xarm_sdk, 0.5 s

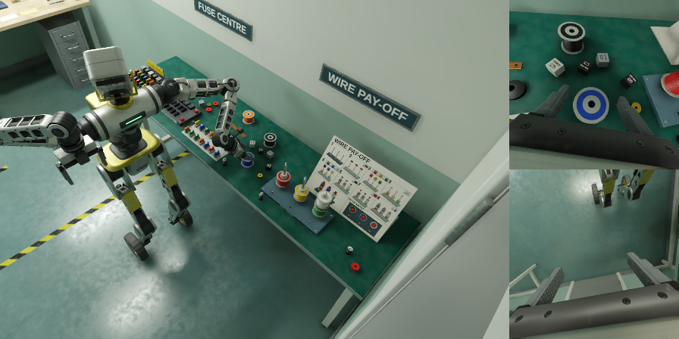R 296 -274 437, 0 0 -100, 0 100 0, 110. L 370 421 79, 24 66 -71, 94 -34 0, 84. Base. Camera 1166 -408 1315, -43 48 -77, 71 71 4
right.set_servo_cartesian([296.4, -273.7, 436.7, -180.0, 0.1, 179.9])
right.set_gripper_position(850)
left.set_servo_cartesian([370.1, 421.2, 78.9, 179.8, -44.9, 70.3])
left.set_gripper_position(647)
base.move(0.0, 0.0, 0.0)

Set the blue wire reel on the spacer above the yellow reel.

left.set_servo_cartesian([371.1, 420.9, 65.8, 180.1, -45.0, 69.8])
left.set_gripper_position(651)
base.move(0.1, 0.0, 0.0)
